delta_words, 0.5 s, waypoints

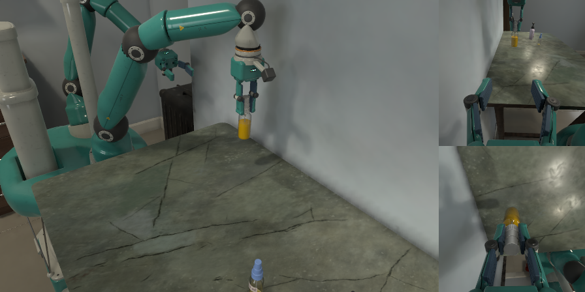R 68 395 836, 0 100 0, -87 0 -49, 21. L -132 415 1144, 56 21 -80, -82 -1 -57, 65. Camera 595, 0 52 85, 100 0 0

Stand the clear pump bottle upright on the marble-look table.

R right 33 down 69 near 51 tipaway 0 close 9 L right 0 tipaway 0 open 2
